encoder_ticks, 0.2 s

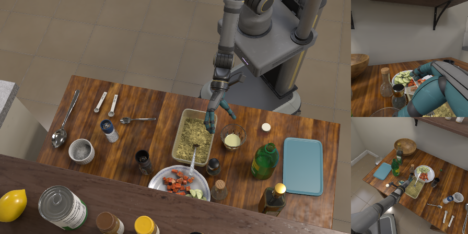R joints -6 19 29 125 -19 -27 57, 444 342 158, 5 76 -65, 97 11 20, 81, tips 12 -11 103, 17 89 104, 3 90 105. Torso joints 509. Camera 798 796 1398, -17 -41 -90, -86 51 -7
1980,2264,2377,3467,1830,1736,2692,81,12,-11,103,17,89,104,3,90,105,509

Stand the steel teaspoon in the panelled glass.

2136,2286,2446,3398,1465,1821,2840,81,12,-12,103,17,89,104,3,91,105,509
